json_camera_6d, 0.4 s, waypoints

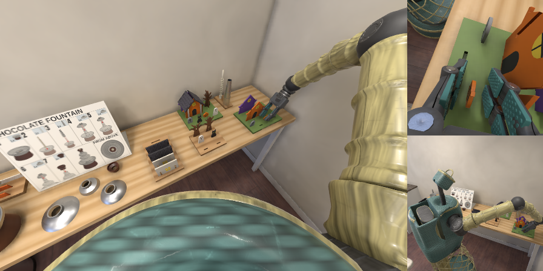R 392 -123 925, -49 73 48, -49 -68 55, 36. Base. Head -1 51. Camera 695, 0 -63 -78
{"arm": {"position": [0.392, -0.123, 0.925], "rotation": [-0.725, -0.036, -0.688, -0.485, -0.682, 0.547], "gripper": 0.036}, "base": [0.000, 0.000, 0.000], "head": [-0.016, 0.895]}

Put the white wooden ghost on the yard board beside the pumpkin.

{"arm": {"position": [0.389, -0.133, 0.909], "rotation": [-0.730, -0.044, -0.682, -0.474, -0.687, 0.551], "gripper": 0.036}, "base": [0.000, 0.000, 0.000], "head": [-0.016, 0.895]}
